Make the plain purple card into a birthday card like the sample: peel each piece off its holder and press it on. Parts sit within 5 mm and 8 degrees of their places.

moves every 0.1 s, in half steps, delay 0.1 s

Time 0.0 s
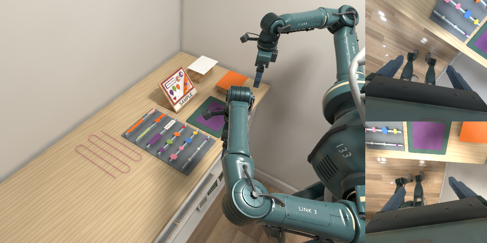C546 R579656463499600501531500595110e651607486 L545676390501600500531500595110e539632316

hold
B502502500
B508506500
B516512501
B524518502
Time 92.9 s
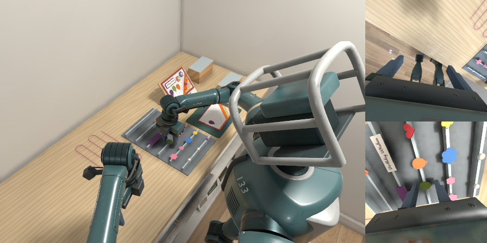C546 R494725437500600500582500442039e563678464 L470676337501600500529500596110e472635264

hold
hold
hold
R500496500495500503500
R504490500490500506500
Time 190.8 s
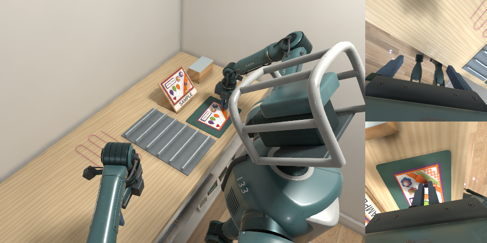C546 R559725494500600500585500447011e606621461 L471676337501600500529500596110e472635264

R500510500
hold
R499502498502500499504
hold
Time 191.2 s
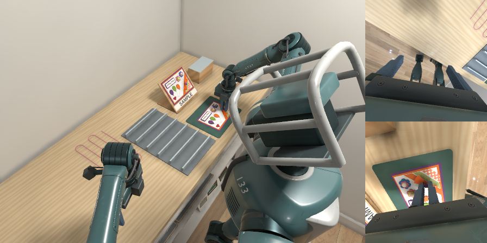C546 R559727494500600500585500447011e605622462 L471676337501600500529500596110e472635264

R500500500
hold
R500498500
R500490500
R502482499
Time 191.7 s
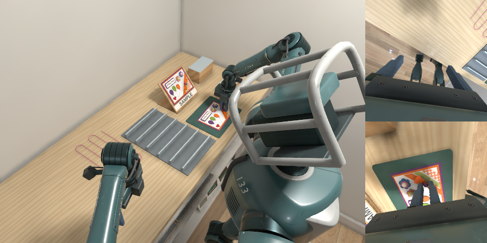C546 R559727494500600501585500447015e605622462 L471676337501600500529500596110e472635264

R510486494
R518496488
R515510490
R505518497
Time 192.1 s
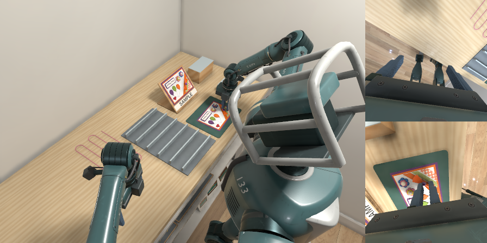C546 R561725493500600501585500447015e606619461 L470676337501600500529500596110e472635264

hold
R500508500
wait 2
R500488500
R497468499497500499540
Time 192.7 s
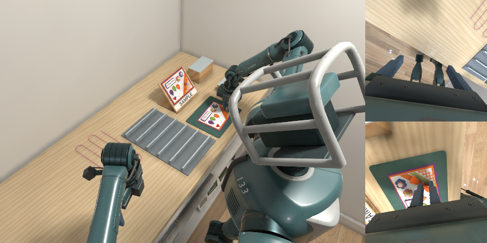C546 R562726492500600501585501447015e606619461 L471676337501600500529500596110e472635264

R486454487499500498540
R474456473500500500540
R466458468500500500540
R465460469500500500540
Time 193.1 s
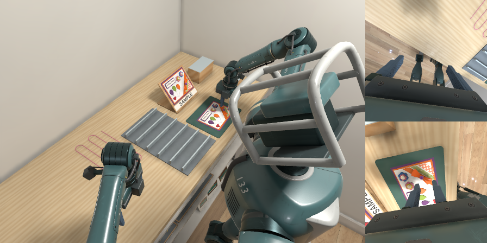C546 R559719489500600500585500447036e607615458 L471676337501600500529500596110e472635264

R466460468500500500540
R465460467498500501540
R465460467498500501540
R467462470500500500539
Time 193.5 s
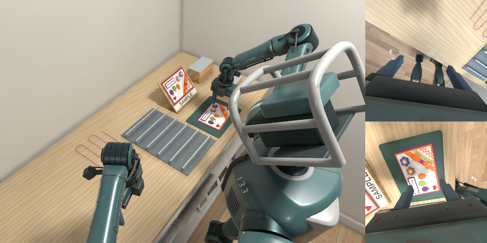C546 R552710483500600500585500447072e607611456 L470676337501600500529500596110e472635264

R476472477
R484482484
R492490493
R496496497
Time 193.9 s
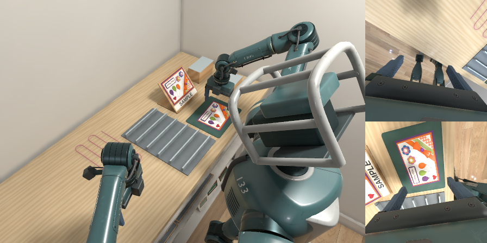C546 R546704477500600501585500447108e606609455 L470676337501600500529500596110e472635264

R500500500
hold
hold
hold
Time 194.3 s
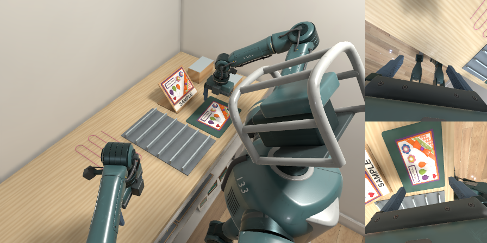C546 R546703477500600500585500447110e606609455 L471676337501600500529500596110e472635264

hold
hold
hold
hold
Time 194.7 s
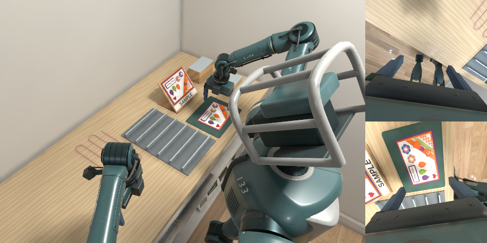C546 R546703477500600500585500447110e606609455 L470676337501600500529500596110e472635264

done
